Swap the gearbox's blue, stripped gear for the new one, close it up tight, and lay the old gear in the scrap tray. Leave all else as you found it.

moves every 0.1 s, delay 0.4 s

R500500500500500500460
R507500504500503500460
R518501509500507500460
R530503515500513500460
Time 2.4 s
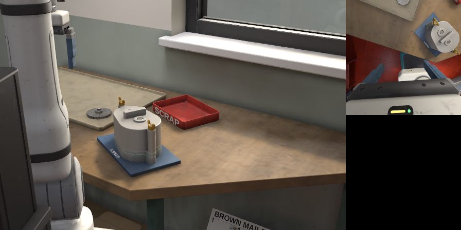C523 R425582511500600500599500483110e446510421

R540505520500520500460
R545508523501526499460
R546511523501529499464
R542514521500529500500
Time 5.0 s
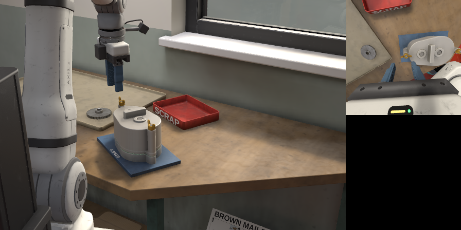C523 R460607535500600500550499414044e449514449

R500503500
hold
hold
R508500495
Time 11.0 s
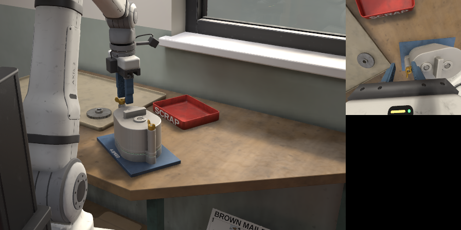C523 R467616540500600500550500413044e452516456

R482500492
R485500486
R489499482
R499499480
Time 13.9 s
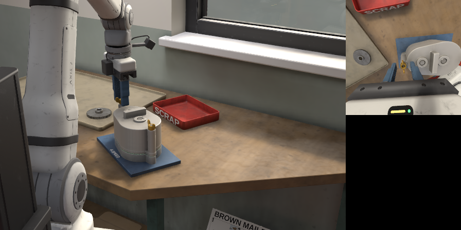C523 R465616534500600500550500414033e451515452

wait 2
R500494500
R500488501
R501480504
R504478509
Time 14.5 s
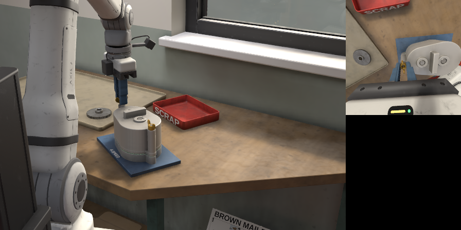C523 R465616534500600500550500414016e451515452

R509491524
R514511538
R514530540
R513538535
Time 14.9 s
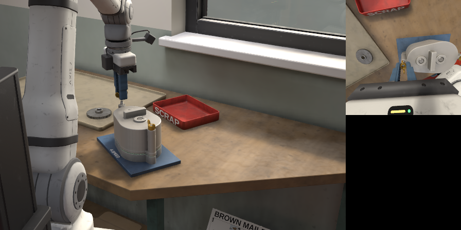C523 R465611535500600500550500414016e451514450

R511541530
R511541528
R509538523
R506534518
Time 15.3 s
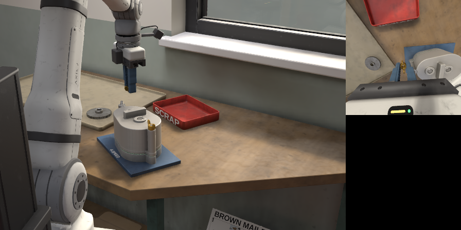C523 R471614548500600499550499414016e454520463

R503529511
R502524506
R501517502
R500512500
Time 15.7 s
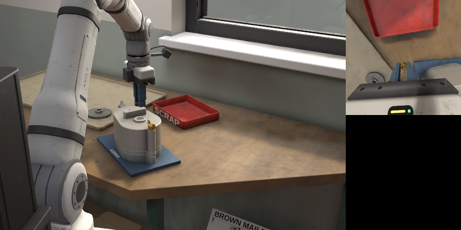C523 R476631560500600499550499414016e459529479

hold
R500501500500499500500
R500500500
hold
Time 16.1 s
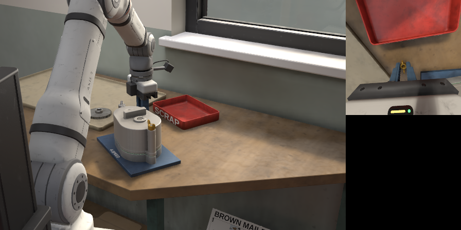C523 R477642563500600500550500414016e460535485

R500500500500500500529
R500499500
hold
R500498500
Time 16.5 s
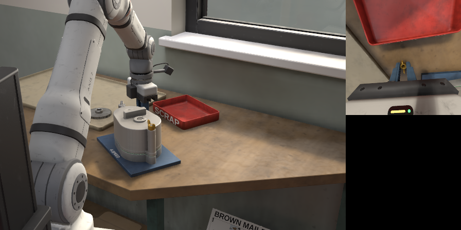C523 R477643563500600500551500414016e460535486

R500498500
R500497500
R500494499
R500484498
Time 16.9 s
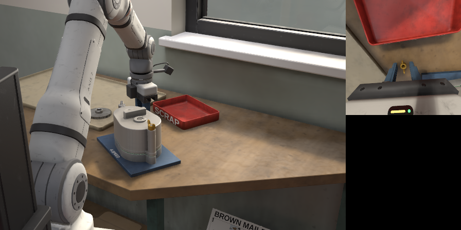C523 R477643563500600500551500414037e460535486

R501473496
R503463489
R504457481
R505455474
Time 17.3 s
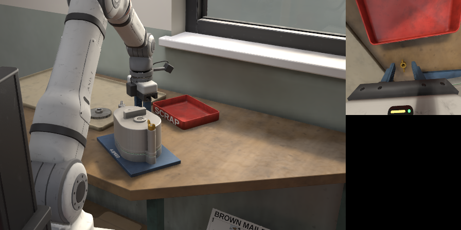C523 R477641563500600500551500414045e460535485

R507456470
R508461464
R509467458
R510478453
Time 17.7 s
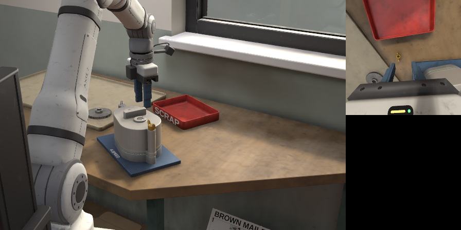C523 R478624557500600500551500414045e459528476

R511489449
R511494447
R511495447
R511496448
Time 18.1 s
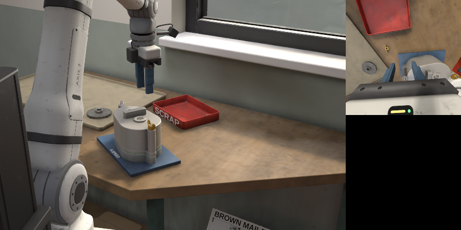C523 R481609540500600500551500414045e457518459

R511497451
R510498456
R509499462
R507502470
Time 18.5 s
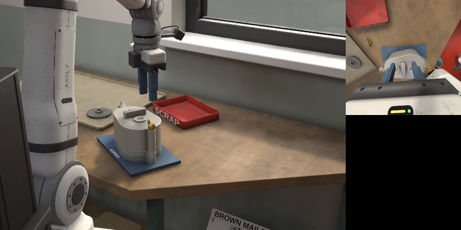C523 R485606517500600501551500414045e453512439

R505506477
R503509486
R502509493
R501506498
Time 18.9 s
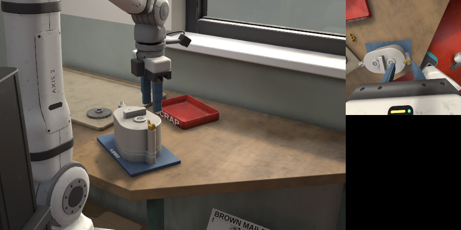C523 R488605499500600501551501414045e448510424

hold
hold
hold
R510500499
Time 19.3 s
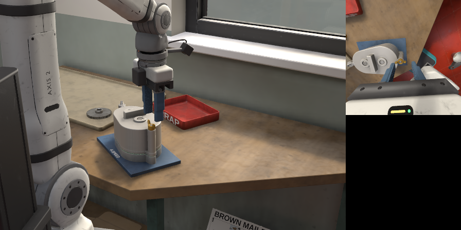C523 R489608494500600500551500414045e446510421

R519501499
R518508499
R511515499
R505517500
R501515501
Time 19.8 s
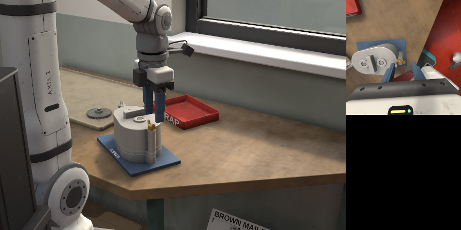C523 R490609493500600500551500414045e447510421

R493509505
R485502508
R482500502
R482500494
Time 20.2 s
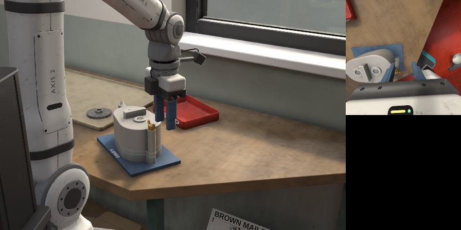C523 R496614493500600500551500414045e450510426

R483499488
R485499485
R494500482
R504500481
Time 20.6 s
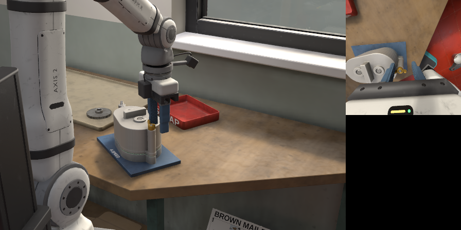C523 R491616495500600500551500414044e449510426

R513500484
R518500490
R519500499
R518500507
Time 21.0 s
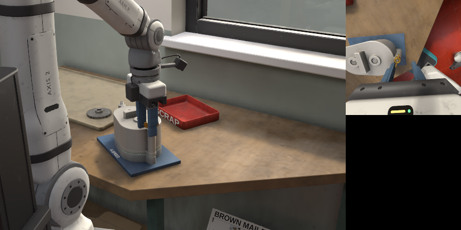C523 R485616489500600500551500414045e446510419

R516499514
R513499517
R503500519
R493500519
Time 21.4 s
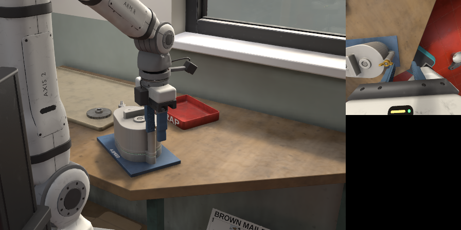C523 R491616485500600500551500414045e445510419

R485500513
R481500506
R480500497
R483500491
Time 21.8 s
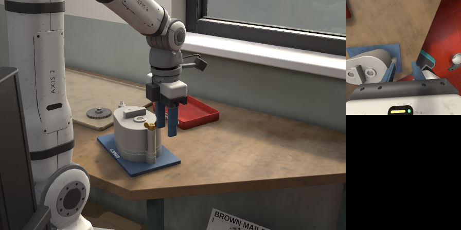C523 R496616491500600500551500414044e450510426

R486500485
R491499482
R500499481
R509500482
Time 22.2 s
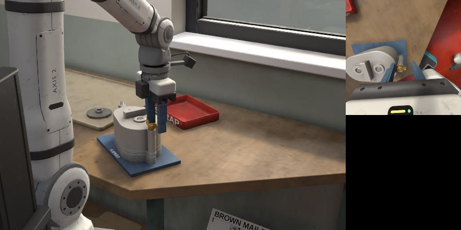C523 R489616494500600500551500414045e449510425

R517500489
R520500498
R520500506
R517500511
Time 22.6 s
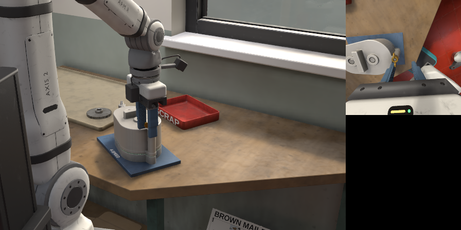C523 R486616488500600500551500414045e445510418

R512500516
R506500519
R496499519
R488499516
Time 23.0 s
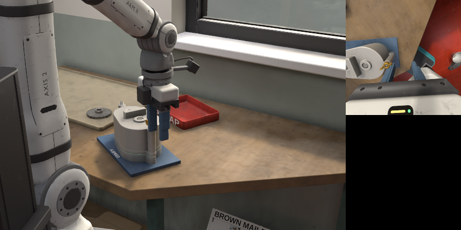C523 R493616485500600500551500414045e446510420

R482500508
R480500499
R481500492
R483500488
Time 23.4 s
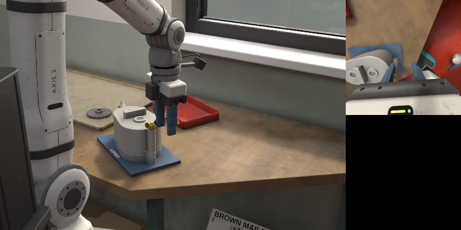C523 R496616492500600499551500414044e450510426

R490500483
R499499480
R508500481
R514500486
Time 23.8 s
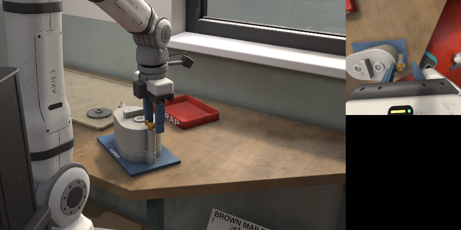C523 R488616494500600500551500414044e448510424

R519500495
R520500504
R518500511
R515499514
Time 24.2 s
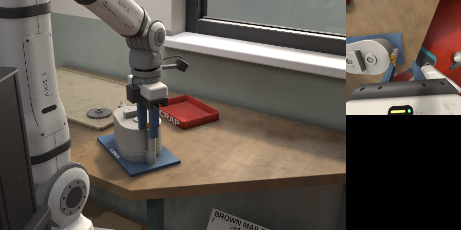C523 R487616486500600500551500414045e444510418

R508499518
R498500520
R489500517
R483500511
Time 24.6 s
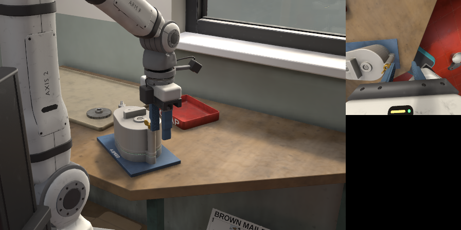C523 R494616486500600500551500414044e447510422

R481500502
R482500493
R483500487
R486500484
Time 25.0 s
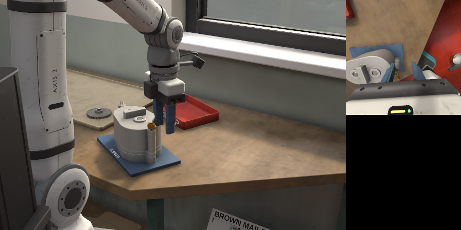C523 R495616494500600500551500414044e450510427

R496500482
R506500481
R513499485
R519499492
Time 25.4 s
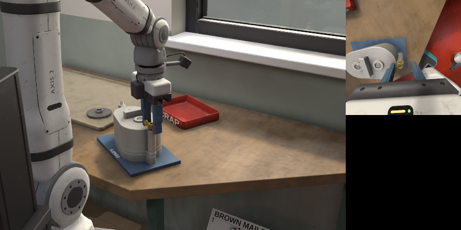C523 R487616492500600500551500414045e447510422

R520500501
R518500508
R515500514
R511500518
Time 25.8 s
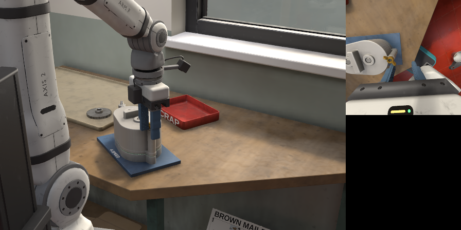C523 R488616485500600500551500414045e444510417

R501500520
R492500519
R484499512
R480500503
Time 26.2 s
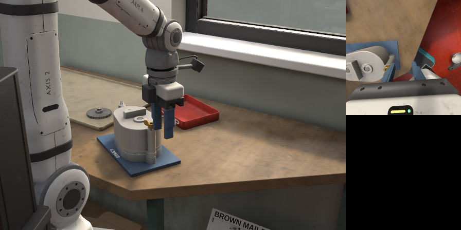C523 R495615487500600500551500414044e448510423

R480500495
R483500491
R488500486
R493500483
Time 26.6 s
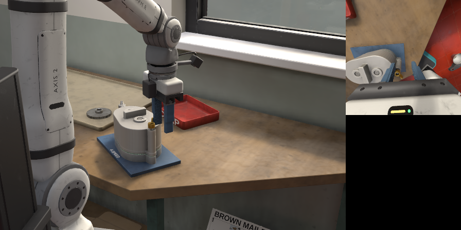C523 R493616495500600499551500414044e450510427

R497500488
hold
R498500505
R498499511
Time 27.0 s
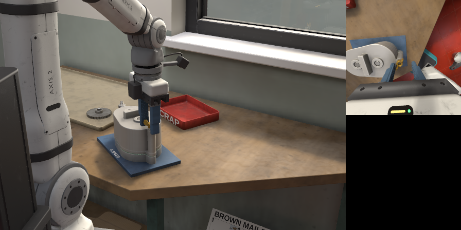C523 R486616491500600500551500414045e446510421

R504499517
R510500518
R508501512
hold
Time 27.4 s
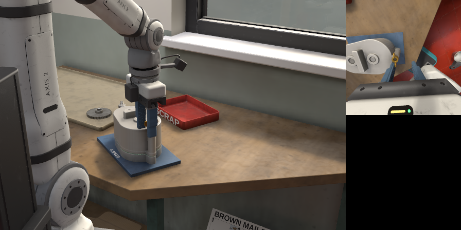C523 R485616489500600500551500414045e445510419

R500499500
hold
hold
hold
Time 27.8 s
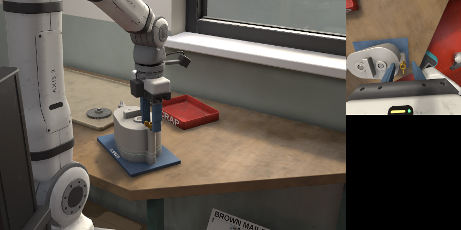C523 R488616496500600500551500414045e449510425

R500500500500500500460
R500500500500500500460
R500500500500500500460
R500500500500500500467
hold
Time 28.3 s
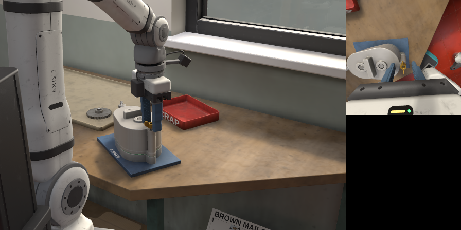C523 R488615496500600500551500414045e449510425

hold
hold
hold
hold
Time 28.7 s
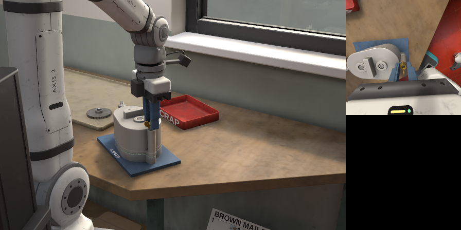C523 R488615496500600500551500414017e449510425

hold
R500495500
R500489500
R503480500
R509477500
R525491500
R539511501
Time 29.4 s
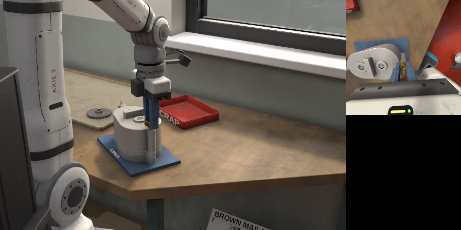C523 R488615496500600500551500414016e448510425

R542530502
R537539502
R534542501
R531541501
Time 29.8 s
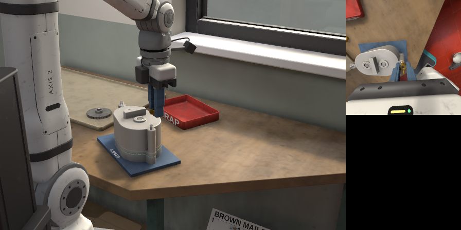C523 R493608495500600500551500414016e448510424

R526537501
R519534500
R512529500
R506524500
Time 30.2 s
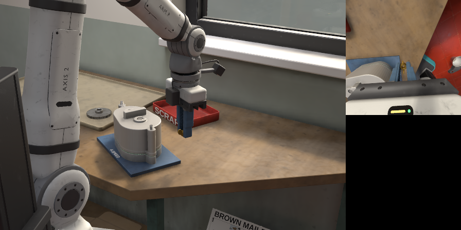C523 R509623495499600500551500414016e460512436

R502517500
R500512500
R500506500
hold
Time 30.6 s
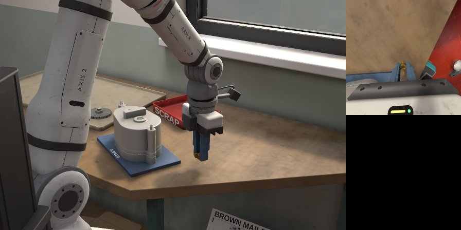C523 R518638495500600500551500414016e471516445

hold
R500500501500500500516
hold
R500499500
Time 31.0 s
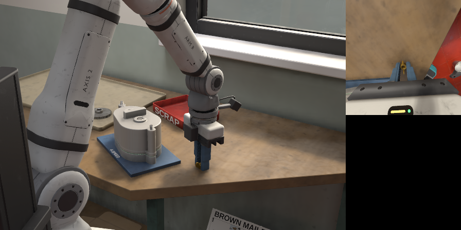C523 R519643495500600500551500414016e473517448

R500498500
R500496500
R500493500
R499484500
R497474501
